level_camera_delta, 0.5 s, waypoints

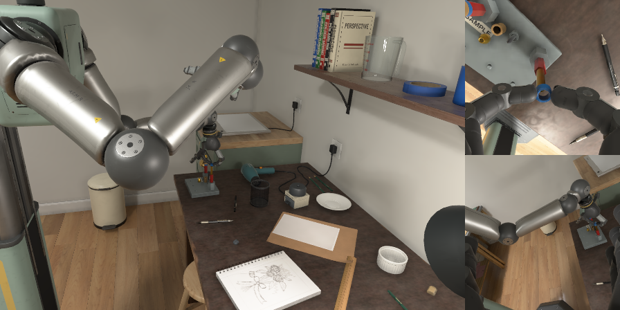R -49 166 944, -35 25 90, 89 38 24, 126, tips 0 -75 145, 23 74 147, 0 74 147, -23 74 147. L -74 619 1373, 7 100 6, 84 -3 -54, 11, tips 0 17 129, 23 -95 135, 0 -12 131, -23 -98 133. Base. Camera 1520, 1 38 92, 100 -3 0

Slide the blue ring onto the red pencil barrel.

R500500500500500500500 L499506502500500500496t500498500i500500500m500502499r500500500 B500500500
